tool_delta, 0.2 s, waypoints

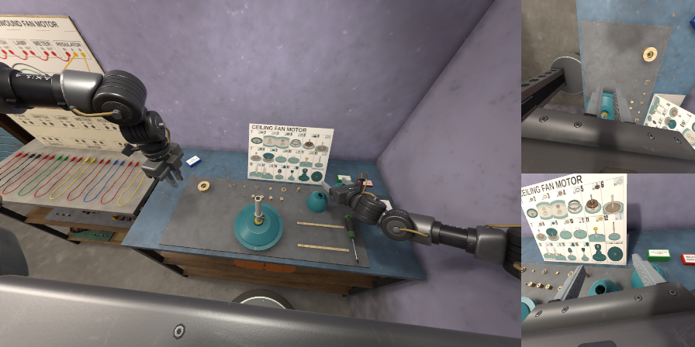R 316 597 452, -16 45 88, 98 0 18, 84. L -278 455 351, 0 100 0, 27 0 96, 19. Base. Head 6 50. Camera 777, 0 77 64, 100 0 0

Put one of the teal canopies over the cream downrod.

R481529517495500503526 L500500500 B500500500
